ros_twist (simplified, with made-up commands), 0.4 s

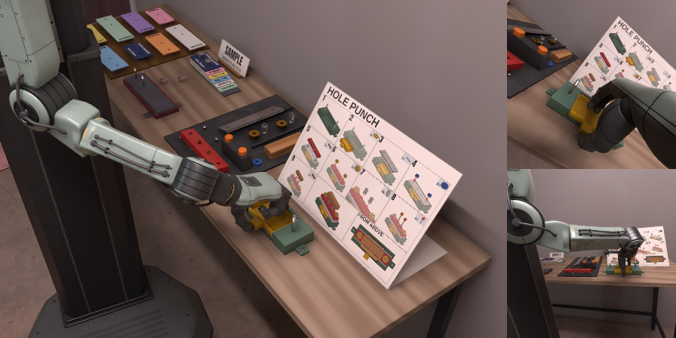R 267 367 25, -3 17 -98, -18 97 17, 59, tips 20 17 149, 31 95 150, 8 95 150, -14 48 80. Base. Camera 1073 6 921, -70 30 -65, 39 92 0

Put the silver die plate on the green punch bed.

twist: {linear: {x: -0.039, y: 0.058, z: 0.130}, angular: {x: -0.02, y: -0.02, z: 0.33}}
gripper: {position: 0.059}
thumb: {thumb_x: 0.000, thumb_y: 0.000, thumb_z: 0.000}
index: {index_x: 0.000, index_y: 0.000, index_z: 0.000}
middle: {middle_x: 0.000, middle_y: 0.000, middle_z: 0.000}
ring: {ring_x: 0.000, ring_y: 0.000, ring_z: 0.000}
cmd_vel: {linear: {x: 0.000, y: 0.000}, angular: {z: 0.000}}
